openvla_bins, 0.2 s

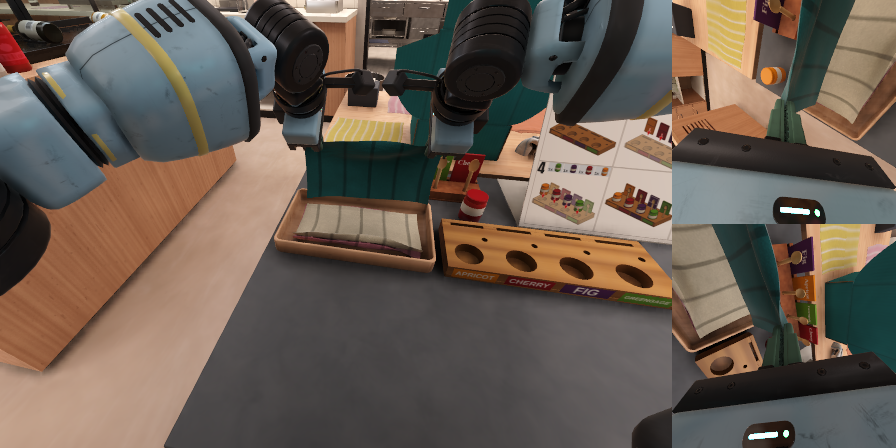R 167 -132 480, 8 19 98, 11 -98 18, 3. L -35 -150 504, 9 20 97, -10 98 -19, 2. Base. Head -14 42. Camera 408, 0 -74 -67

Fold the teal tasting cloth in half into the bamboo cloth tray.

125 121 137 138 132 131 0 125 118 140 137 131 131 0 128 128 128 128 128
